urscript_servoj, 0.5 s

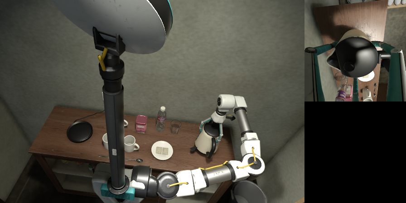R joints 121 76 -108 85 -85 98 43, 505 -492 196, 1 0 -100, -82 57 0, 117, tips 0 -66 199, 56 34 200, -54 33 200. Torso joints 301. Base. Camera -339 -132 1289, 70 3 -72, 11 -99 6
servoj([2.1171, 1.3251, -1.8826, 1.4825, -1.4818, 1.7175, 0.7553])
rq_move(85)
set_thumb([0.000, -0.066, 0.199])
set_index([0.056, 0.034, 0.200])
set_middle([-0.054, 0.033, 0.200])
set_torso([0.301])
set_base([0.000, 0.000, 0.0000])

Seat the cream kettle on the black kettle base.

servoj([2.2477, 1.2014, -1.8429, 1.6052, -1.3563, 1.8544, 1.0024])
rq_move(106)
set_thumb([0.000, -0.014, 0.192])
set_index([-0.006, -0.005, 0.184])
set_middle([0.007, -0.006, 0.183])
set_base([0.000, 0.000, -0.0001])
